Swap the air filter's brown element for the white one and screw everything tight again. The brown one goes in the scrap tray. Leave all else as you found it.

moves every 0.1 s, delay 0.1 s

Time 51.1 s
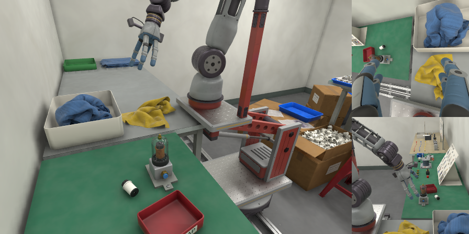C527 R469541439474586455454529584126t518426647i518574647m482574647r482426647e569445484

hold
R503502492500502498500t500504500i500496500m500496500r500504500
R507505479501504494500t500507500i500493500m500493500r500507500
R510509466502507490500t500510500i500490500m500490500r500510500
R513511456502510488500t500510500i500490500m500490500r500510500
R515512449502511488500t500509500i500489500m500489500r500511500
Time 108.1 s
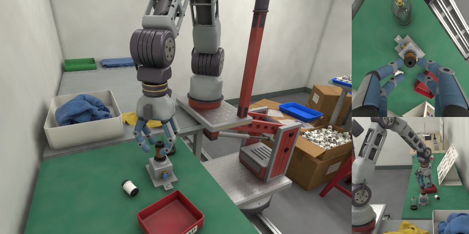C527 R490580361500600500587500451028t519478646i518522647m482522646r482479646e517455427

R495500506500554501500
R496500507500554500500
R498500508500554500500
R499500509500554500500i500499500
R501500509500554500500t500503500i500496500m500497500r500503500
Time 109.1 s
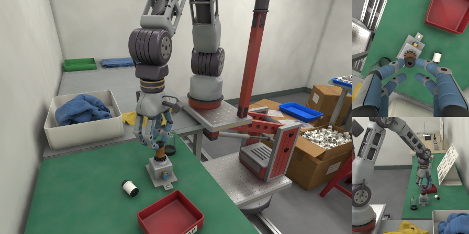C527 R488580367500600500444500417020t519482646i518518647m482518646r482483646e517453431

Rt500518492i500473487m500476488r500524488
R499500498500485500500t500528486i500462477m500466479r500535478
R498500495500462500500t500526487i500464479m500474484r500526483
R498500492500447500500t500525488i500465480m500478488r500522487
R499499491500443500500t500523489i500466481m500480489r500520488
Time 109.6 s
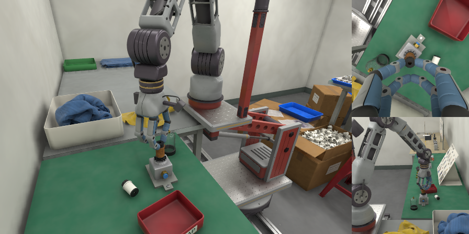C527 R488580366500600500475500403016t519484646i518516646m482506641r482496641e516454430

R501499491500442500500t499522490i500468483m500481490r500519490
R503500492500442500500t499521490m500482490r500518490
R504499492500442500500t500520491i500470484m500483491r500517491
R505499493500442500500i500471485m500484492
R507499495500442500500t500519492i500471486r500516492
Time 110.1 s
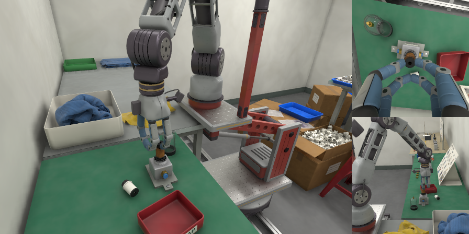C527 R489580361500600500572500431016t519484646i518516646m482506642r482495642e517455427

R508499496500442500500i500472486m500485492
R509499498500443500500r500515492
R509500500500443499500t500518492i500473487m500486493r500514492
R508499502500442499500t500517493i500474488m500487494r500513493
R508498504500442500500i500475488
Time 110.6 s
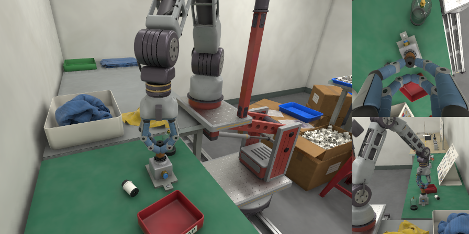C527 R493580360500600500598500518016t519484646i518516646m482506642r482495642e519455427

R506498503500457500500t500516493i500475489m500488494r500512494
R503499502500479500500i500476489
Rr500511494
Rt500516494m500489495
Ri500477490r500511495
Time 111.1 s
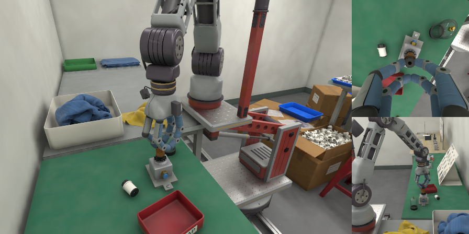C527 R495579362500600500570500571016t519483646i518516646m482506642r482495642e520454429

R500495500t500515494
R500488500
R502486490498500501500i500478491m500490496r500510495
R506490474493498502500t500514494i500479491m500491496r500509495
R511500460489496504500i500480491m500492496r500508496
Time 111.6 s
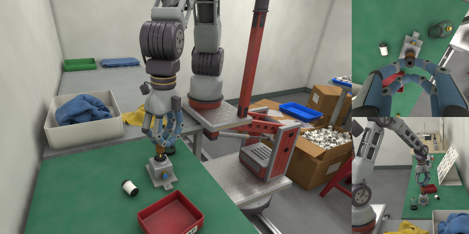C527 R496575360500600499570501571016t519483646i518516646m482506643r482495643e521453430

R514510451486495505500t500513495i500480492
R514515448485495505500i500481492m500492497
R513515451485496504500m500493497r500507496
R511513457487496503500
R509511465489497503500r500507497
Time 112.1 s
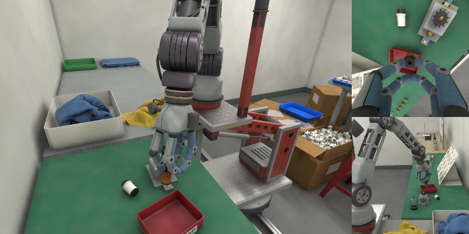C527 R503580333493596473563525573017t519483646i518516647m482507643r482495643e524459419

R506507478493498502500
R502503491
hold
R500500500499500500500
hold
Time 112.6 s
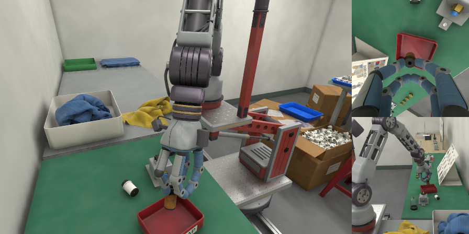C527 R505582325492593465561532573017t519483646i518516647m482507643r482495643e525461416

hold
R500510500t500512495i500482493r500507497
R500525501
R499532501
R499527501
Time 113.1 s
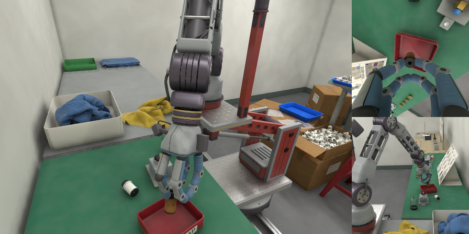C527 R505589325492593465561533572017t519483646i518516647m482507643r482495643e524464412

R500516501
R500506501
R500501500
hold
Ri500483493m500494497r500506497
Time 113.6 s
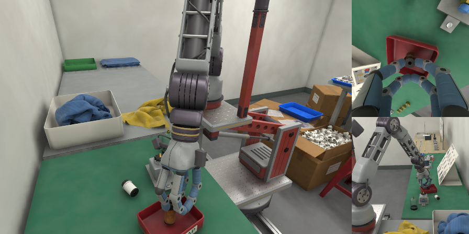C527 R505595325492593465561533572017t519483646i518516647m482507643r482495643e523466409

Rt500506498i500492497m500497499r500503499
Rt500499500i500499500m500500501r500500501
Ri500501500m500501500r500499500
Rt500499500
Ri500501500m500501499r500499499
Rt500499500i500501500m500502500r500498500
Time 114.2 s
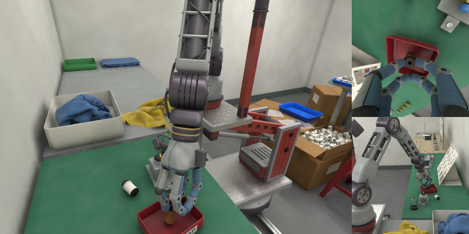C527 R505595325492593465561533572021t519481647i518518647m482508643r482493644e523466410

R500492500t500495500i500505500m500506501r500494501
R500479500t500495500m500509502r500489502
R492473507500501500500t500497500i500502499m500508502r500490502
R480476518501503501500t500496500i500503500m500510502r500489502
R467486530501506501500t500494500i500506500m500512502r500488502
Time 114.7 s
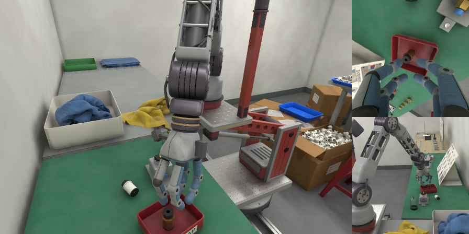C527 R503587327491593465561533572029t519477647i518522647m482516645r482483645e523461416

R459499537501507500500t500495500i500506500r500490501
R456507539501508500500t500498500
R458509537502507501500m500503500
R465507532501506501500
R472506526501505501500
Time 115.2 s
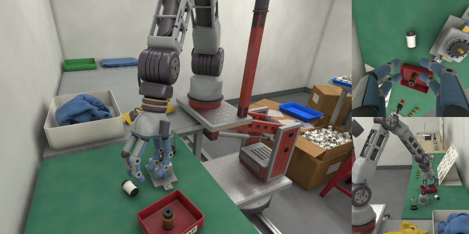C527 R481587346486594468570532564040t519472647i518528647m482527647r482472647e514457424

R482503517
R492502507501502500500
hold
R500500500
R500500500
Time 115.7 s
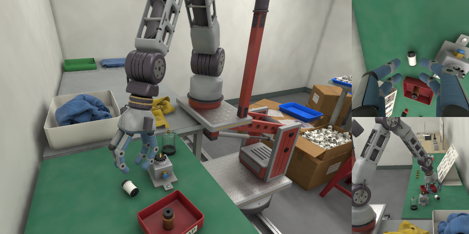C527 R475588352485594469572532561040t519472647i518528647m482528647r482472647e512457426

R498504497505498499500
R496510493514497496500
R495516490520496494500
R495516490521496493500
R496518492517496494500
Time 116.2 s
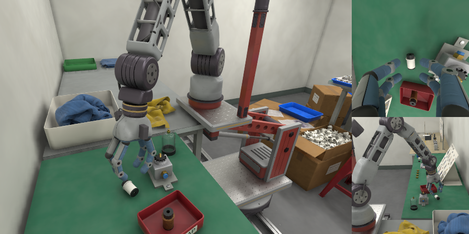C527 R474592350490598485571517568040t519472647i518528647m482528647r482472647e509463419

R497521494511497496500
R498523497506499498500
R499522499
R500516500
R500507500
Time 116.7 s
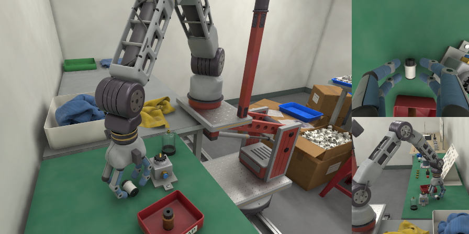C527 R472603348496600504569500573040t519472647i518528647m482528647r482472647e504475407

hold
hold
Rt500501500
R500500500t500504500i500496500m500496500r500504500
Rt500508500i500492500m500493500r500507500
Rt500510500i500489500m500490500r500510500
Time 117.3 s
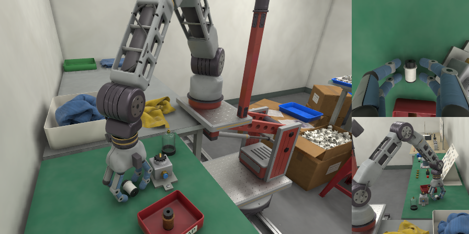C527 R472605348496600504569500573036t519474647i518526647m482526646r482474646e504475406

Rt500503499i500496499m500496499r500504499
Rt500513495i500481493m500481493r500519493
Rt500502500i500498500m500498500r500502500
Rt500501500i500497500m500497500r500503500
Rt500513495i500481492m500481492r500519492
